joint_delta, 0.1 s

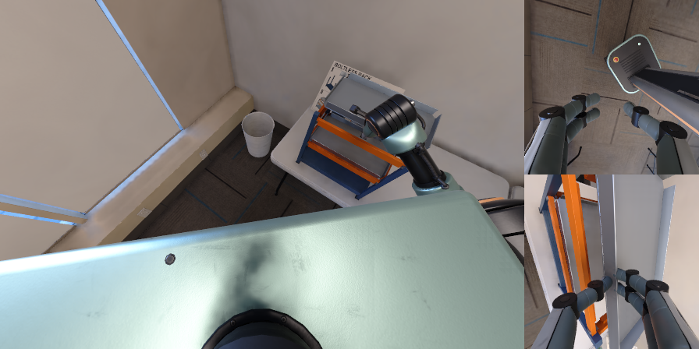R joints -5 46 136 11 -102 65, 447 -433 461, 48 -47 -74, 53 -52 67, 0, tips 0 -7 144, 12 9 147, -12 9 148. L joints -55 10 134 10 -80 60, 125 241 208, -3 -7 -100, -59 -81 8, 32, tips 0 25 145, 12 -24 147, -12 -24 146. Torso joints 930. Base. Camera 112 -12 928, 41 -6 -91, -15 -99 0

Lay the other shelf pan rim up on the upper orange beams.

R482490496479520499500t500516493i500474483m500473483 L499504499502502502501t500500500i500501500m500500500 B500500500
